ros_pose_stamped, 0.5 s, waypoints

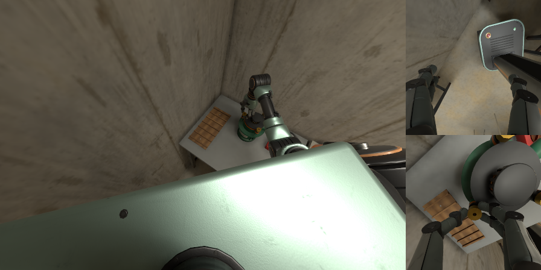R 510 -366 194, 0 0 -100, -98 -18 0, 18, tips 0 -18 145, 12 17 146, -12 18 146. L 70 275 53, 0 0 -100, -27 -96 0, 126, tips 0 75 146, 12 -74 147, -12 -74 147. Base. Camera 112 -15 867, 42 -10 -90, -23 -97 0
right_pose: {position: {x: 0.5105, y: -0.3664, z: 0.1940}, orientation: {x: -0.769, y: 0.640, z: 0.003, w: 0.001}}
right_gripper: {position: 0.0182}
right_thumb: {thumb_x: 0.0000, thumb_y: -0.0178, thumb_z: 0.1449}
right_index: {index_x: 0.0115, index_y: 0.0166, index_z: 0.1459}
right_middle: {middle_x: -0.0115, middle_y: 0.0184, middle_z: 0.1461}
left_pose: {position: {x: 0.0700, y: 0.2747, z: 0.0534}, orientation: {x: -0.991, y: 0.136, z: 0.000, w: 0.001}}
left_gripper: {position: 0.1261}
left_thumb: {thumb_x: 0.0000, thumb_y: 0.0750, thumb_z: 0.1455}
left_index: {index_x: 0.0115, index_y: -0.0736, index_z: 0.1467}
left_middle: {middle_x: -0.0115, middle_y: -0.0739, middle_z: 0.1468}
base: {forward: 0.0000, left: 0.0000, turn_left: 0.000}

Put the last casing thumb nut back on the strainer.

right_pose: {position: {x: 0.5091, y: -0.3640, z: 0.1996}, orientation: {x: -0.970, y: 0.242, z: 0.002, w: 0.001}}
right_gripper: {position: 0.0224}
right_thumb: {thumb_x: 0.0000, thumb_y: -0.0195, thumb_z: 0.1439}
right_index: {index_x: 0.0115, index_y: 0.0201, index_z: 0.1451}
right_middle: {middle_x: -0.0115, middle_y: 0.0202, middle_z: 0.1456}
left_pose: {position: {x: 0.0699, y: 0.2750, z: 0.0533}, orientation: {x: -0.991, y: 0.136, z: 0.000, w: 0.001}}
left_thumb: {thumb_x: 0.0000, thumb_y: 0.0752, thumb_z: 0.1454}
left_index: {index_x: 0.0115, index_y: -0.0741, index_z: 0.1465}
left_middle: {middle_x: -0.0115, middle_y: -0.0740, middle_z: 0.1467}
base: {forward: -0.0001, left: -0.0001, turn_left: 0.000}
